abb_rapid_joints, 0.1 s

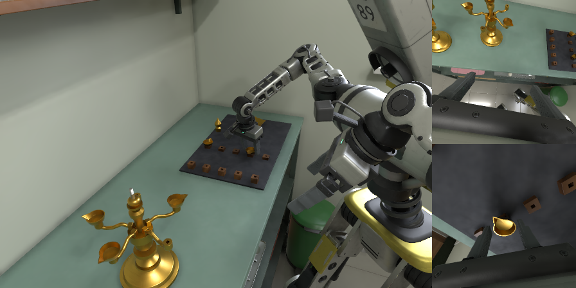R joints 75 116 -104 122 -104 77 -17, 145 -510 39, -24 -11 -97, 43 -90 0, 51. L joints 114 46 -76 137 -81 74 -132, 313 47 326, 37 -44 -82, -76 -65 0, 110. Torso joints 417. Base. Camera 593 381 665, -27 -81 -52, -94 34 -3
T_ROB_R: MoveAbsJ [74.9,116.1,-104.3,121.5,-104.2,77.3,-16.9], vmax, fine, tool0;
T_ROB_R: g_MoveTo 50.8;
T_ROB_L: MoveAbsJ [114.5,45.6,-75.6,137.2,-80.6,73.9,-131.6], vmax, fine, tool0;
T_ROB_L: g_MoveTo 110.0;
Set_torso [416.6];
Set_base [0.0,0.0,0.0];

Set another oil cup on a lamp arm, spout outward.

T_ROB_R: MoveAbsJ [74.9,116.1,-104.2,121.5,-104.2,77.3,-16.9], vmax, fine, tool0;
T_ROB_R: g_MoveTo 0.9;
